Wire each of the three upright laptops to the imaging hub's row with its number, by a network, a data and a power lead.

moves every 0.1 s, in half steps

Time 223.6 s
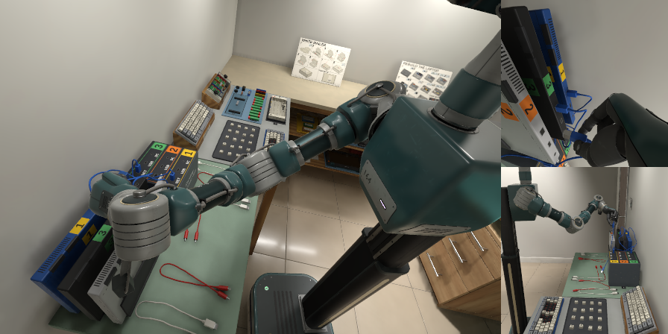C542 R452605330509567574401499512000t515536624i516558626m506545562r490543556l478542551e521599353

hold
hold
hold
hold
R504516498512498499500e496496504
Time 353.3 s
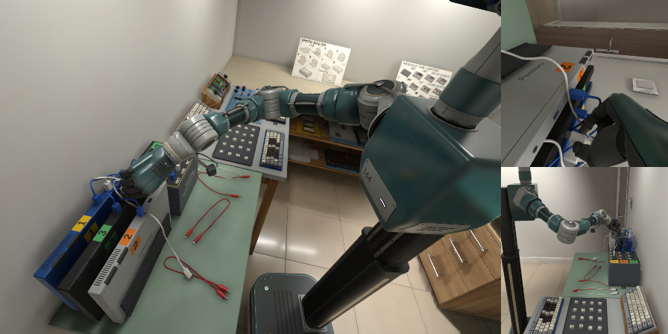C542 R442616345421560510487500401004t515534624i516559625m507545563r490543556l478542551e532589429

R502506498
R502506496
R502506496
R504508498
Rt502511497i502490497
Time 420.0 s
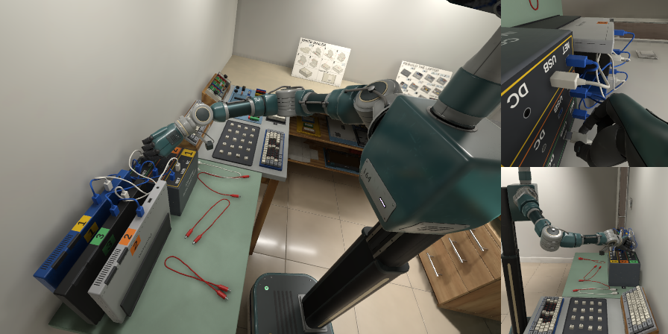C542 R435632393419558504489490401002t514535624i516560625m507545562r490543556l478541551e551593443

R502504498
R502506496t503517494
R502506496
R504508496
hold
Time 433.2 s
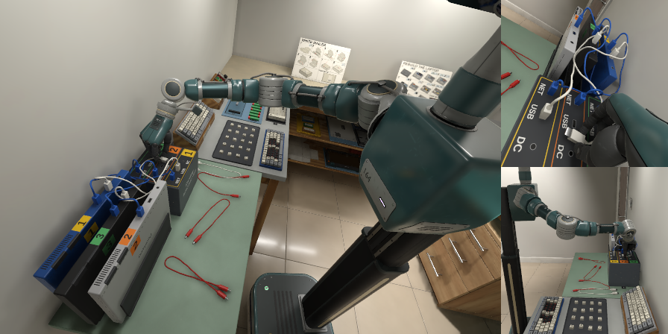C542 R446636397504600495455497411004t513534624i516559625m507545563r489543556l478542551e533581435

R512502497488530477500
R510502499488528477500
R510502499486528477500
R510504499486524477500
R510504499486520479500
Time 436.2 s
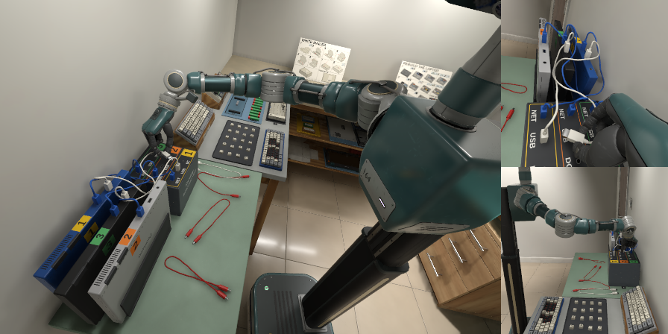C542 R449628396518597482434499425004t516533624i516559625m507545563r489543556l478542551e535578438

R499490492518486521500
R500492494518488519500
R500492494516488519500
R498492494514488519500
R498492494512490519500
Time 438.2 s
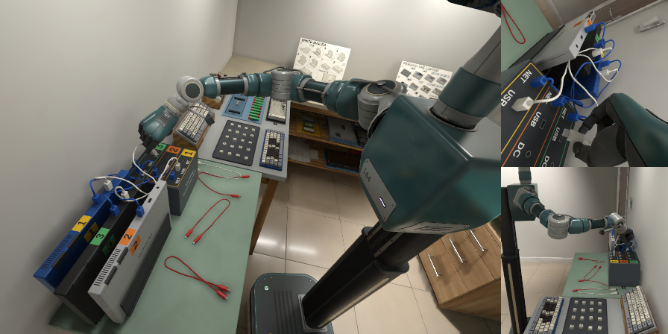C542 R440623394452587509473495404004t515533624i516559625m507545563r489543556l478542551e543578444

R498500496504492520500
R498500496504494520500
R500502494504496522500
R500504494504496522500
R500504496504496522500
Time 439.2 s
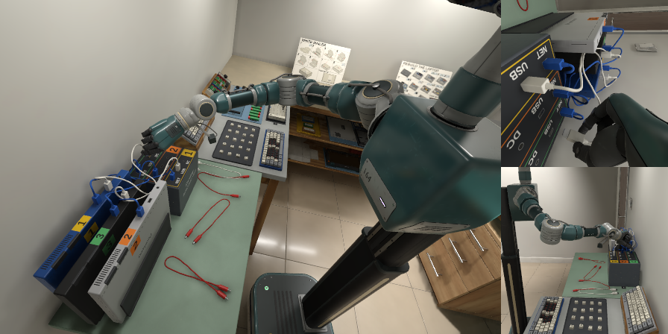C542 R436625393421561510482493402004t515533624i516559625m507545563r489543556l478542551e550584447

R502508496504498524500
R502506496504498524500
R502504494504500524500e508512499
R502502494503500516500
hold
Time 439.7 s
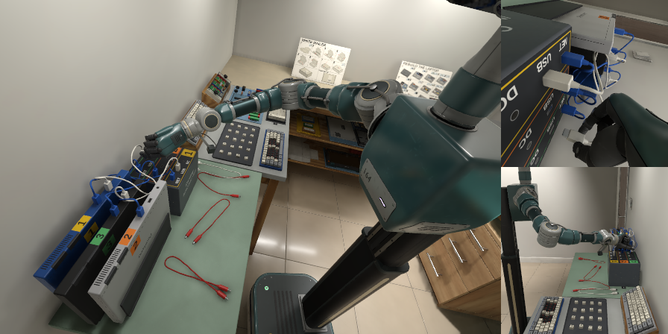C542 R436626393411544511485493401004t515533624i516559625m507545563r489543556l478542551e553587447

R504498494
hold
hold
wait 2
R505496494
hold
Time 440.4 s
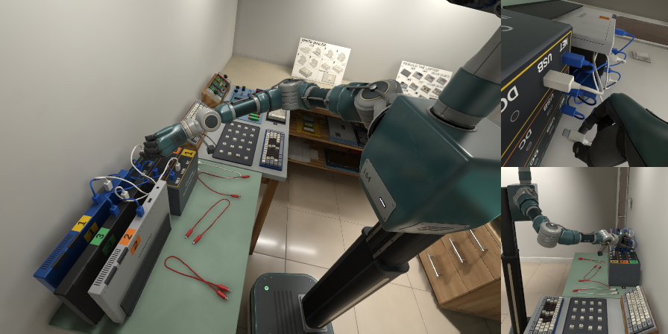C542 R436626393411544510485493401004t515533624i516559625m507545563r489543556l478542551e553587447

hold
hold
R498504498500500494500
R492508499497498488500e489506491
R492508497495496488500e487508489
R496506498497496488500
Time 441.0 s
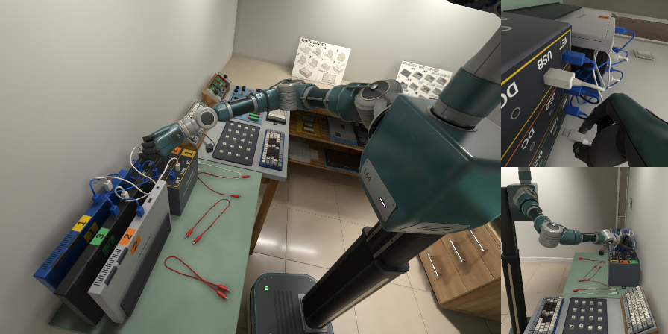C542 R434628393413549508486492401004t515533624i516559625m507545563r489543556l478542551e551587446

R500506498497496492500
R502504498
R504506496500500498500
R502500498
R502500498
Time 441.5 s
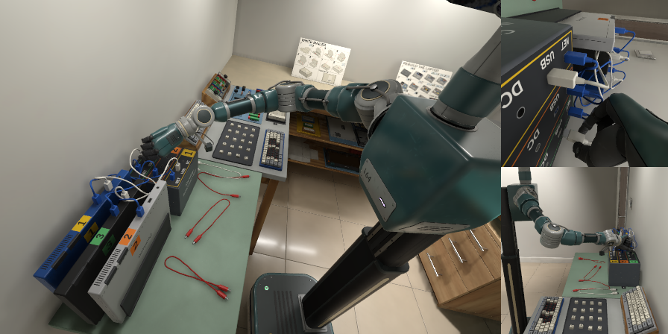C542 R434630393415553506487491401004t515533624i516559625m507545563r489543556l478542551e551588445

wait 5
R502496498i501491497
hold
hold
R502498498
hold
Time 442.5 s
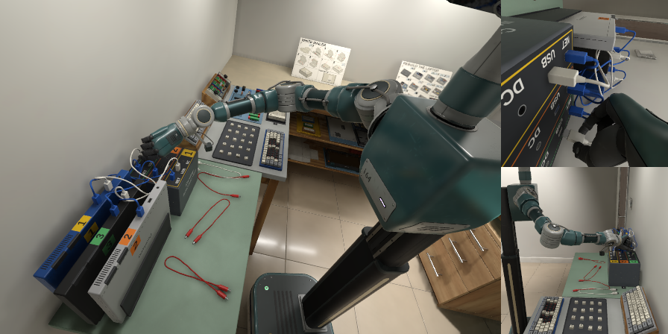C542 R434630393415553506487491401004t515533624i516559625m507545563r489543556l478542551e551588445

Rt500506499i501492498
R502500496502500500500t500505499i501493498
R502502496502498498500m500500501r500500501
R502504498i500494498l501499501
R504504498502500500500i500495498m500499501r500499501
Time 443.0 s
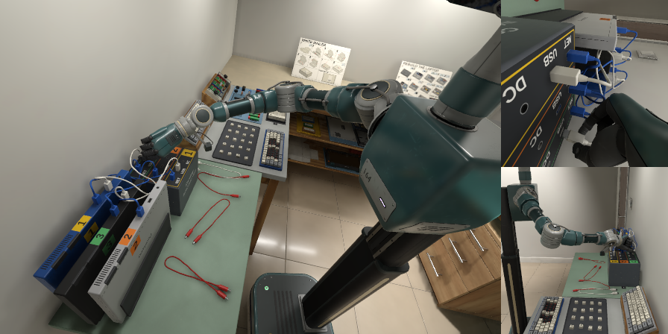C542 R434631393416554506488492401004t515532624i516558625m507545564r490543557l478542551e550589444

R504504498m500499501r500499501
R504504496l500500501
R506504496
R508504497i501494498m499500501r500500501
R510502497t502507498i501492498
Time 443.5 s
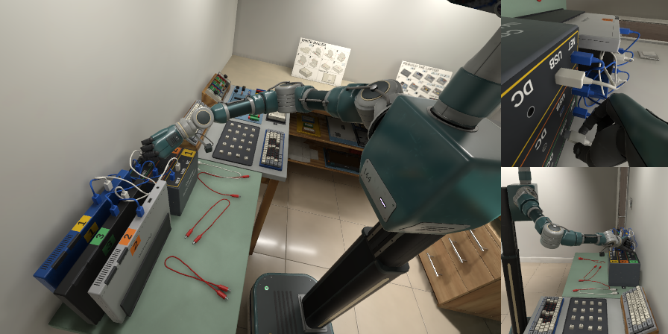C542 R434632393416553507488493401004t513533624i516559625m507544565r490542558l478541553e550589444

R510502497t503508498i502491497m500501499r500501499l501500499
R510502495t503509498i502490497r500501498
R510504495t503510497i502489496m500501498l500501499
Rt503512497i501488496l500501499
R506502498
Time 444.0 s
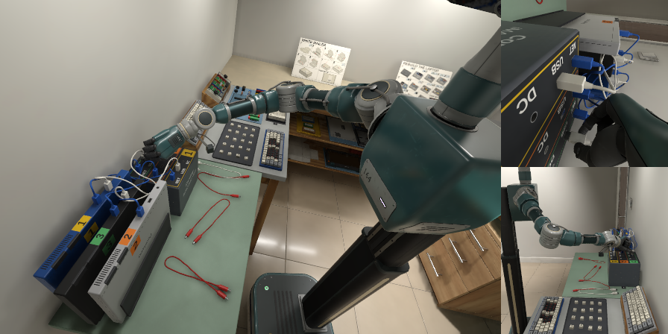C542 R435632393416553507487493401004t513533624i516558625m506545563r490543557l478542551e551589445

R506502498t504511497i502488496
hold
R506502496500500498500
R506502496499500490500
R505500494499500482500
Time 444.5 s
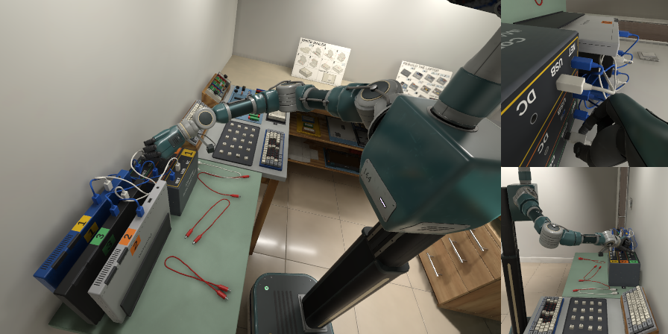C542 R436632393417556506487493401004t514533624i516558625m506545563r490543556l478542551e551588445

R502496496498502474500t503509497i501490496
R500496496497502464500t503505498i501494498
R496494498495502460500t502505499i500496499m500499501l500499501
R496494498495502460500m500499502r500500501
R496494498497502460500r500499502l501499502e458480477
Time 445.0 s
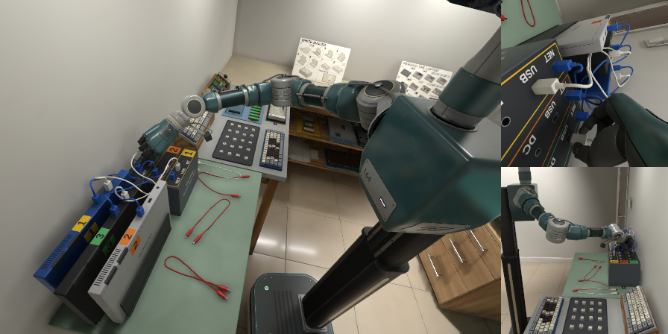C542 R436632393437578505484493402004t515533624i516559625m506545564r490543557l478541552e543583443

R496494498497502460500t501505499m500500502
R494496498497502462500t500506498i501494498
R496498498497502466500
R498498500498502474500
R500498500499502484500
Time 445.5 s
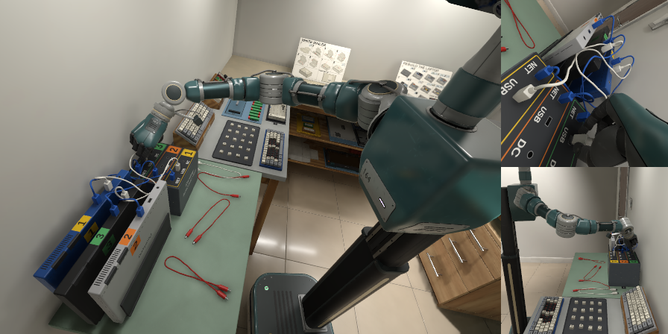C542 R435632393465594503480496402004t514533624i516559625m506544566r490542558l479541553e533579435

R502498498499502492500
hold
hold
hold
hold
R502500500
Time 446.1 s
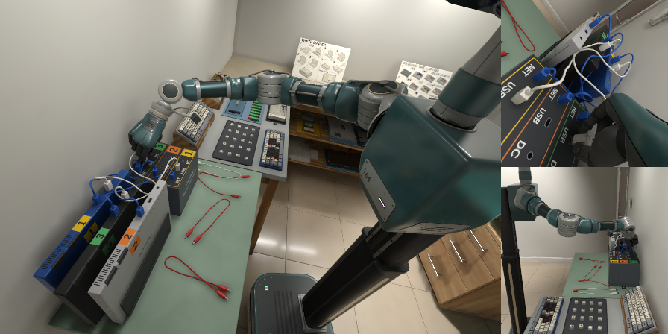C542 R435632393468595503479496402004t514533624i516559625m506544566r490542558l479541553e531579434

hold
hold
hold
R506500498502500500500t502509498i502490497
R506500498504500500500t502510498m500500498r500501499l500501499
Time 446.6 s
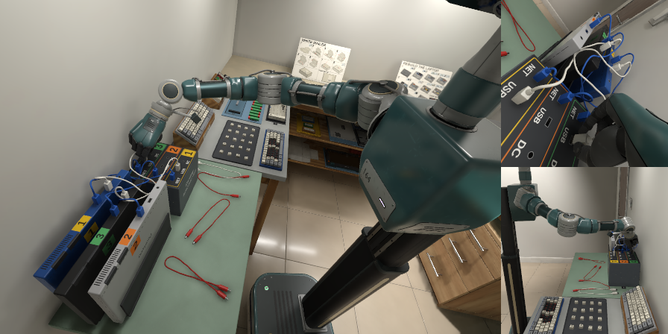C542 R435632393468595503480497402003t514534624i516559625m506544566r490542558l479541553e531579434

R506500498504500500500t502512497i502487496r500501498
R504502498t502514496i502485495l500501498
R504502498502500500500t502517494i502483494m500500499
R504504498t503519493i503481492r500500499
Rt503522492i504479491
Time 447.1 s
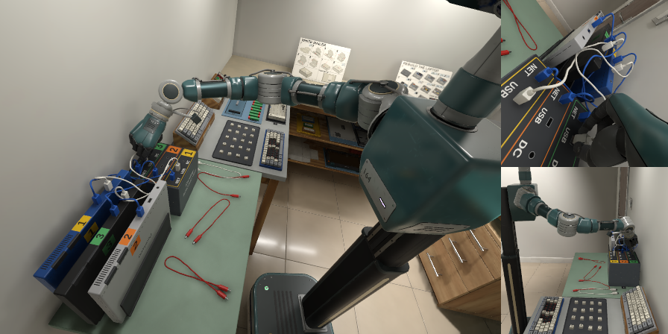C542 R436632393468595505480498402002t514534624i516558625m507545564r490543556l478542551e531578434

Ri504478491m500500499
hold
Rt504522491
R502502498500502498500t505526489i503474488
R502504498500514498500t506533485i504468483
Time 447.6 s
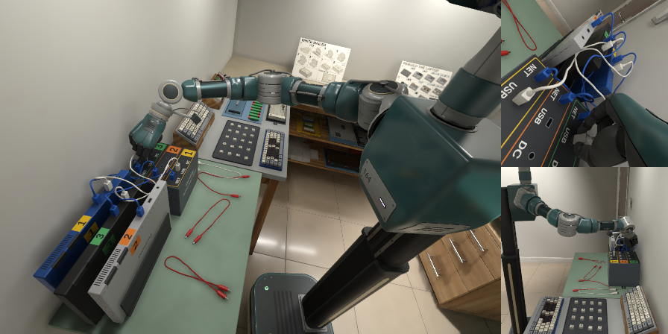C542 R435632393469595505478498402002t513534624i517558625m507545563r490543556l478542551e531578434

R502506498500524500500t506533484i505467482
R504510500498520502500t506534484
R504516502496510500500
R502522506496504500500
R501526508498502500500
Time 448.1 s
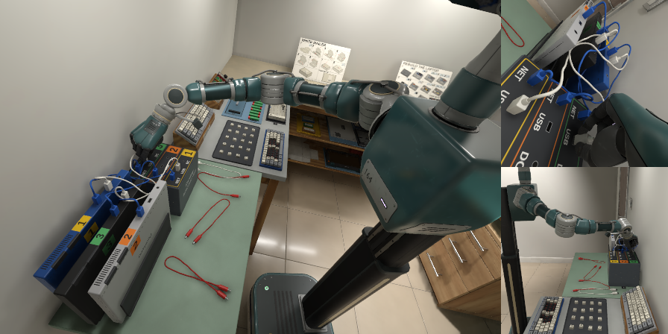C542 R435633393468595506467495406001t511535624i516558625m507545563r490543556l478542551e533579436

R501526508496500500500
R501528510496500500500
R502528506502504498500
R502512502508508497500e496488502
R504506500508502497500
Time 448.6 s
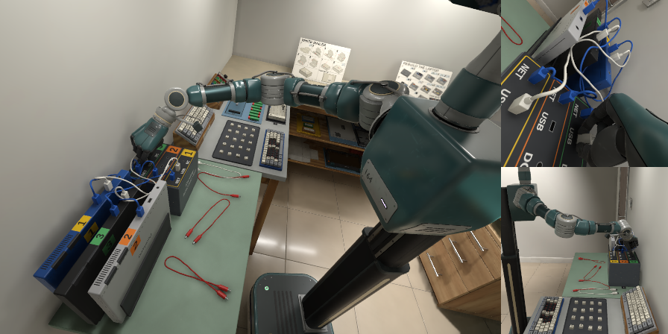C542 R435635393469595507464495407001t510535624i516558625m507545563r490543556l478542551e534580436

R504500498504496498500
R504498500
R502498500502498500500
hold
hold
Rt508531486i506470484m500500501
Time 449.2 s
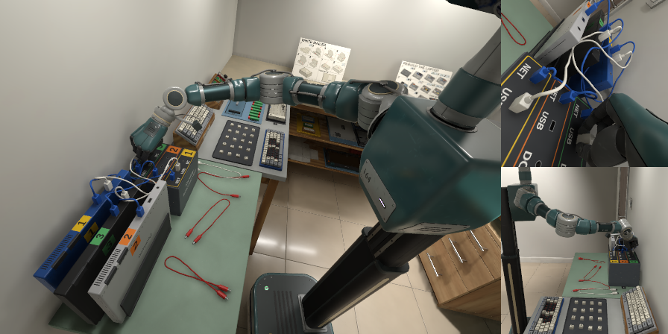C542 R435635393469595507467496406001t510535624i516558625m507545563r490543556l478542551e533579436

Rt506518494i502483493m500498503r500500503l500499501
Rt505501500i500500499m500499506r500497505l500499504
Rt504495501i499505500m500500510r500498505l501498505
Rt505495501i499505500m500500509r500499504
Rt503495500i499504500m499501507r500500504l500500502
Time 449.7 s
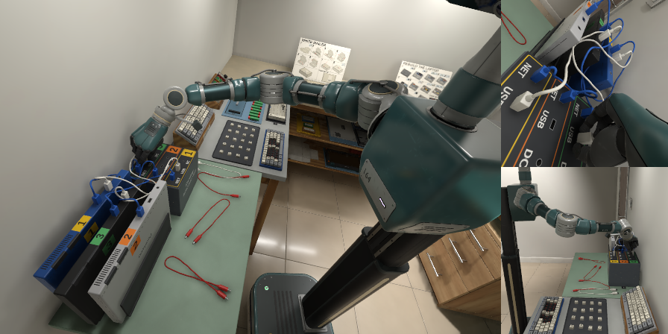C542 R435635393469595507466497406007t515531624i515564625m507543573r490541563l479540556e533579436

Rt503496500i500502500m499501505r500500505l500500502
Ri500499500r499500505
R502496496500496504500i500499500l500500502
R502488496505490508500r500499500
R502480498507486509500t499500500m500501501r500500499l500500501
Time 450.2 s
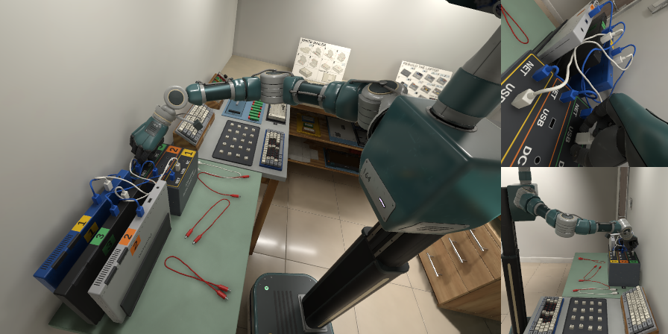C542 R435634393466594508471497404011t517528624i515564625m506544577r490540567l478540559e534579437

R500476498507482511500t498501500m500501500
R502478500505482512500t498502500r500500499l501499501
R502478500505482512500m500500498
R502482500505488510500
R502490496m500499498
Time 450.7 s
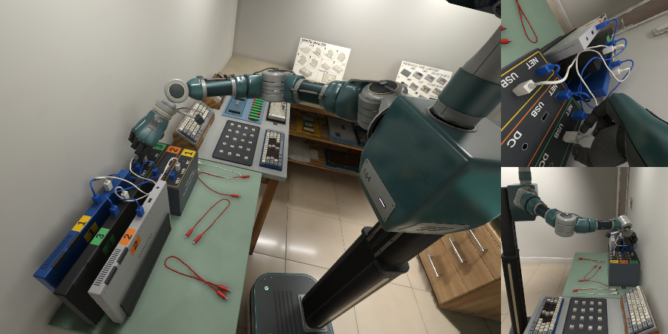C542 R435629393456590507484500401009t515530624i515564625m506544575r490540566l479539560e534578438

hold
R502498496500498500500
hold
hold
hold
R506498498t500504500i500495500
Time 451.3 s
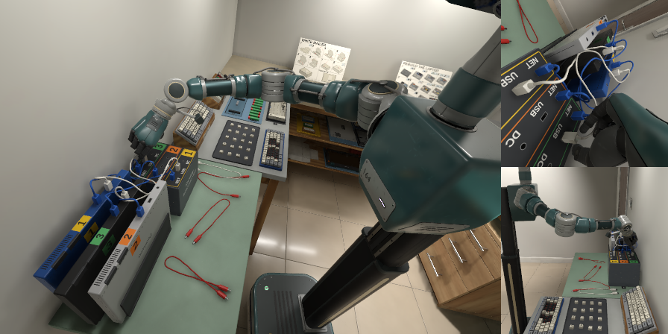C542 R434629393456590506485500401008t515530624i515563625m506544574r490540566l479539560e534578438

hold
Rt500504500i501495500
Rt500504500i501495500
Rt500504500i501495500
Rt500504500i500495500
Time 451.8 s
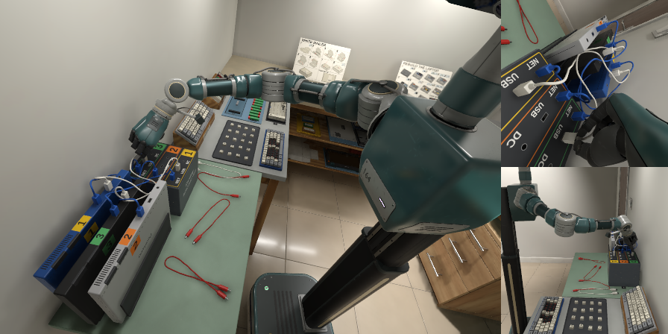C542 R435629393456590506485500401000t515537624i516556626m506543574r490540566l479539560e535577438

Rt500504500i500494500
R504498498t500504500i501495499
Rt500505500i501494498
Rt500507500i501495499
Rt500506499i500495499
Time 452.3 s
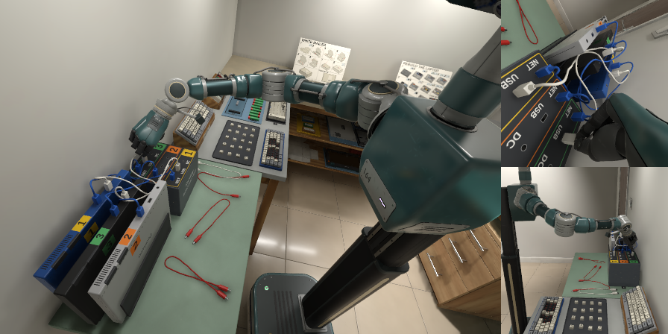C542 R435628393456589506485500401000t514539626i517551626m506543574r490540566l479539560e535577438

Rt501507498i501494498m500500498r500500498l500500499
Rt501507497l500500498
R500502498t502511496i502489496m500500497r500500497l500500497
R500504496t502512496i502489496m500500497r500500497
R502510498i502489496m500500497r500500497l501501497
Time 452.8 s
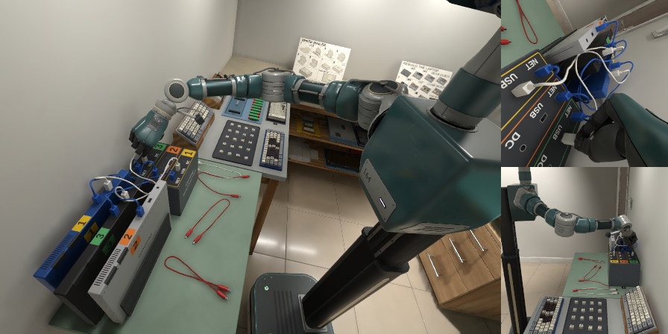C542 R435629393456589506485499401000t514540625i517549625m506543570r490540563l479539556e534578438

R502516498m500500497r500500497
R502520500t502512496m500500497r500500497l501501498
R502524502m500500497r500501497l500500498
R500524504m500500497l500500498
R500528502m500500497r500501497l500500498
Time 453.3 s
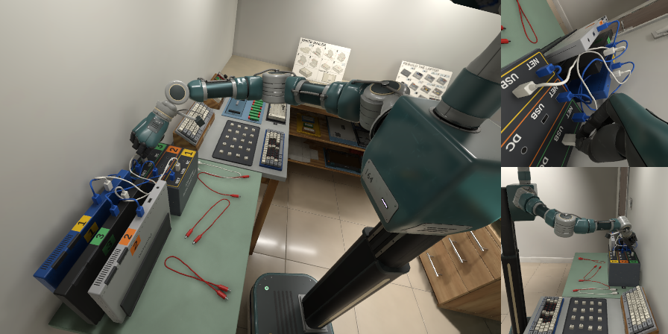C542 R435630392455589506485499401000t513541625i518550625m506544565r490540559l479540553e534579437

R500530502l500501498
R502534502m500501498r500501498
R502536504l500501499
Rr500502499
R502536506
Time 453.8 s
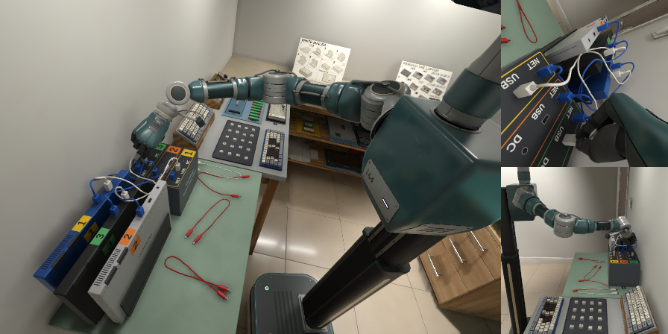C542 R435630392454589505485498401000t513541625i518550625m506545563r490542556l478541551e534579437

hold
hold
R498534504
R498524504
R500512502
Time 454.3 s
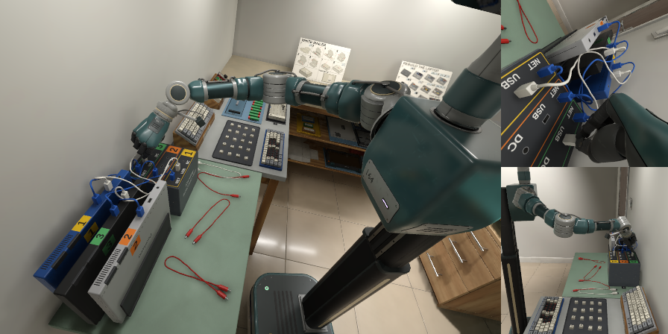C542 R435630392455589505485499401000t513540625i518549625m506545563r490543556l478542551e534579437

R500504502
R500496500
R502496500
R502496500
hold
hold
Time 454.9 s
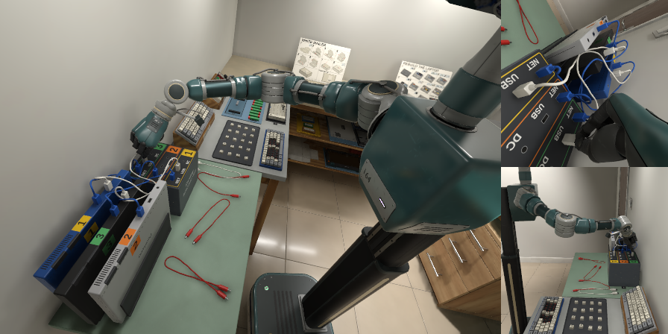C542 R435629392456590506485500401000t514540625i518549625m506545563r490543556l478542551e534578437

R502498500
R502500500
R502508500
R502516500
R500522502
R500528502
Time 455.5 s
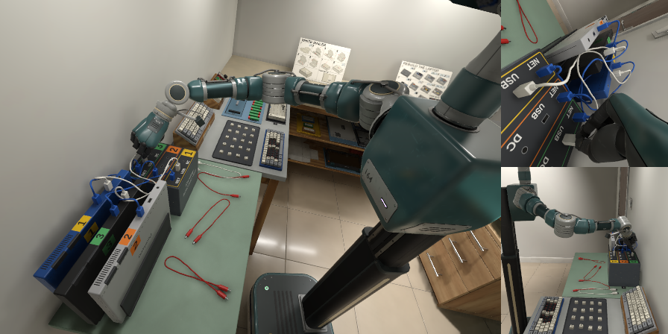C542 R435630392455589506485499401000t513540625i518549625m506545563r490543556l478542551e534579437

R498532500
R498538500e495506492
R500542502
R500544502
R502548502
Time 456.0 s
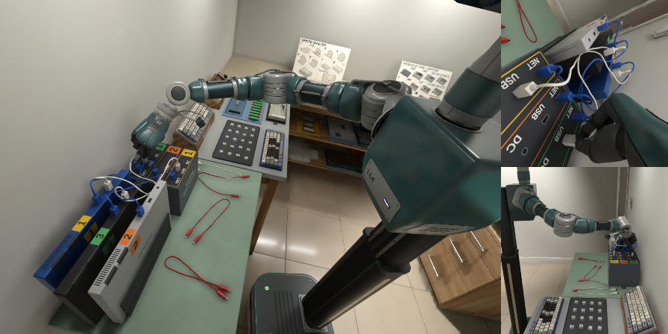C542 R435630392454588506485498401000t513539625i518548625m506545563r490543556l478542551e534579437

R502548504
R502548506504500494500
hold
R498548506
R498544506
R498530504
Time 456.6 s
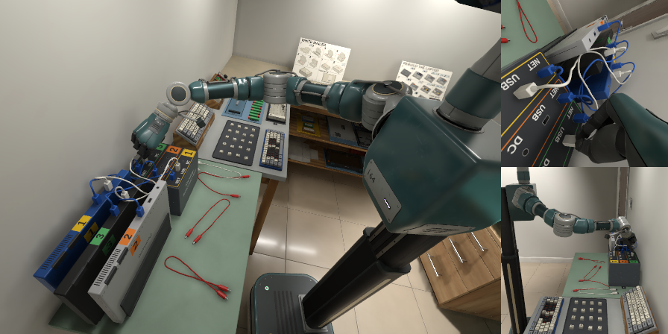C542 R435630392454589506485498401000t513539625i518548625m506545563r490543556l478542551e534579437

R498514502
R498502502
R500496500
R502496500
hold
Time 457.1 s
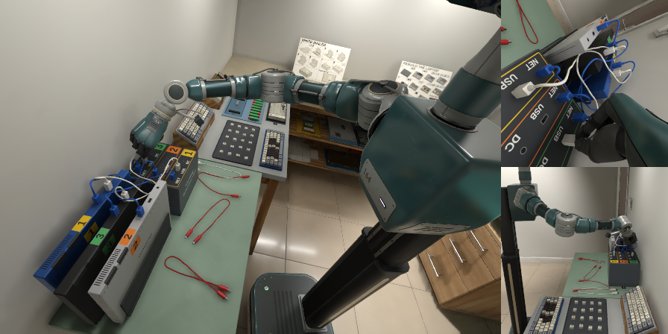C542 R435630392456590506485500401000t514540625i518548625m506545563r490543556l478542551e534578437

hold
hold
Rt502510497i501492497r499500501l500500501
R502498498t501502499i499502500m500499505r500498503l501499503
Rt501493500i497512501m500501507r500498505l501498507
Rt501489500i498516501m500501508r500498508l500499504
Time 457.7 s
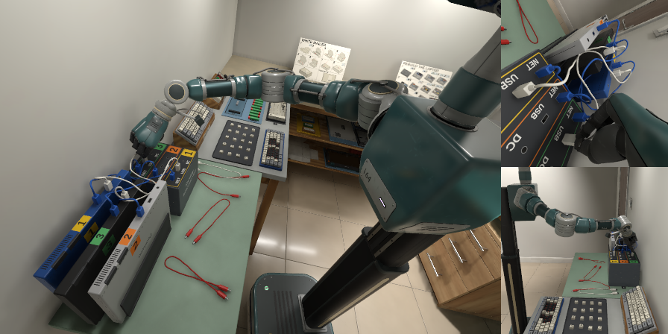C542 R435629393456590507485500401000t515538625i517550625m506544567r490541559l479540554e534578437

Rt500489499i497517499m500500506l500499502
Rt500494499m500499504r500500504l500500502
Rt500498500i499503500r500500502
Ri500499501
R506494498t500501500l500500501
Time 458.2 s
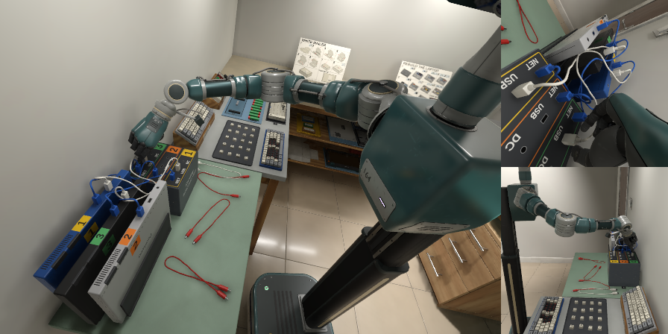C542 R435629392456590507485500401012t515528624i515566625m506544574r490540566l478540558e534578437

R510484497
R518470495
R524456494l501500501
R524456502496506502500
R521468514490516505500
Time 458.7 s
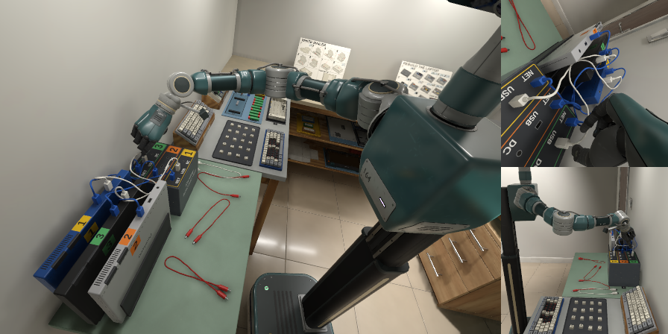C542 R438622392456589507483499401010t515529624i515565626m506544574r490540566l479540559e538575441

R518484525484526505500
R516494529482532503500
R516500527480534504500e538490529
R516502527480534504500e538490527
R516504527482534501500
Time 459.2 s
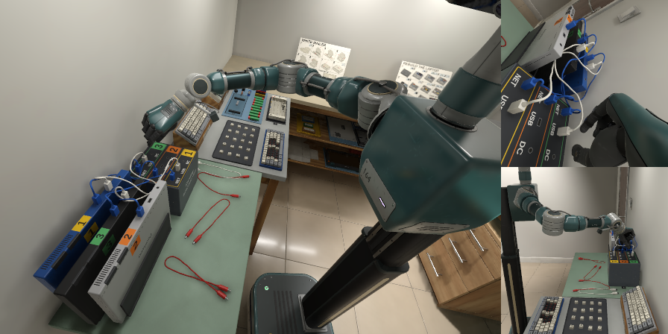C542 R442620400454589505457483411010t515529624i515565626m506544574r490540566l479540559e548572450

R518506525482534499500
R518504525480534502500
R520504524480532502500
R520504522480532500500
R520506522480534500500
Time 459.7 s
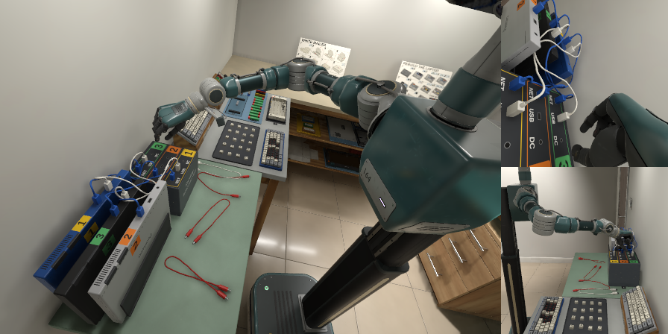C542 R447621407455589503434469432010t515529624i515565626m506544574r490540566l479540559e558571454

R522506520480534500500
R524506520480532500500
R524506520478532500500
R524506522478534500500
R526508520478534500500
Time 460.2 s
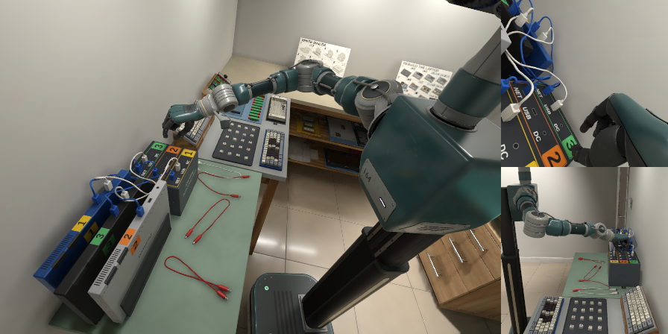C542 R452623413455589499417458462010t515529624i515565626m506544574r490540566l479540559e566572457

R526508520478532502500
R528510520478532502500
R528510520478532502500
R528510518476532502500
R528510518476532502500
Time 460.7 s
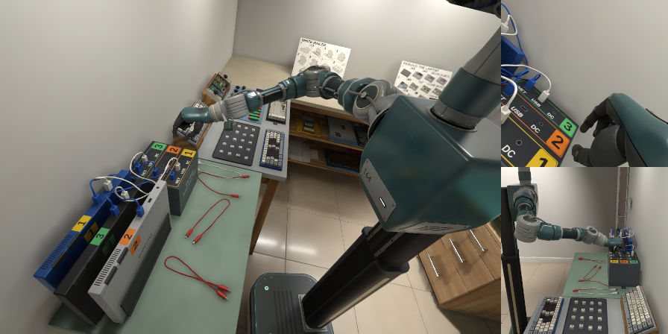C542 R458626419453588494412453496010t515529624i515565626m506544574r490540566l479540559e575576458

R528512518476532502500
R527514516478532502500
R527516516478532504500
R527516514478532504500e524514498
R527518516478532504500
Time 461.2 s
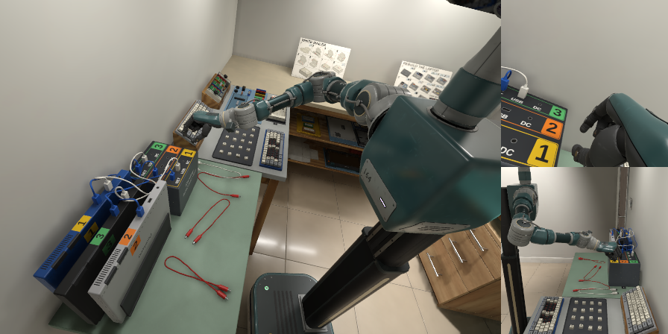C542 R465630424448585490417453531010t515529624i515565626m506544574r490540566l479540559e582580458

R527518514478532506500
R527520514478532506500
R525520512478532506500
R523522512478532506500
R523524512478532504500e519540482
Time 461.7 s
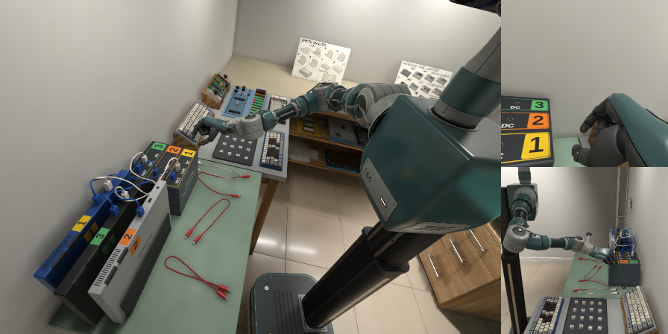C542 R471635428441580489433459562010t515529624i515565626m506544574r490540566l479540559e589589455

R521526512480532506500e516540481
R521526512480532506500e518546476
R519530511480534506500e518552470
R519530511482534505500e515552467
R515532511482534505500
